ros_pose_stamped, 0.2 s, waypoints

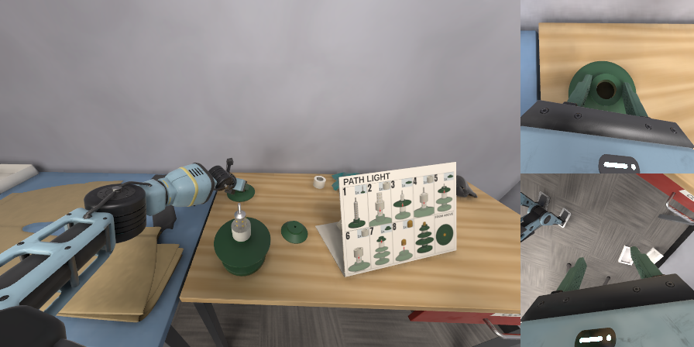R 303 -467 946, 0 -1 -100, 76 -65 1, 80. L 790 271 838, 70 -9 -70, -12 -99 1, 55. Base. Head 14 34. Camera 190 22 1352, 80 20 -57, 25 -97 0
right_pose: {position: {x: 0.3030, y: -0.4672, z: 0.9458}, orientation: {x: 0.907, y: 0.421, z: 0.000, w: 0.005}}
right_gripper: {position: 0.0798}
left_pose: {position: {x: 0.7903, y: 0.2713, z: 0.8378}, orientation: {x: 0.921, y: -0.057, z: 0.384, w: 0.027}}
left_gripper: {position: 0.0546}
base: {forward: 0.0000, left: 0.0000, turn_left: 0.000}
head: {pan: 0.251, tilt: 0.601}

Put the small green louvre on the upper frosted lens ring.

right_pose: {position: {x: 0.3028, y: -0.4672, z: 0.9459}, orientation: {x: 0.907, y: 0.421, z: 0.000, w: 0.005}}
left_pose: {position: {x: 0.7884, y: 0.2708, z: 0.8507}, orientation: {x: 0.921, y: -0.057, z: 0.384, w: 0.026}}
left_gripper: {position: 0.0480}
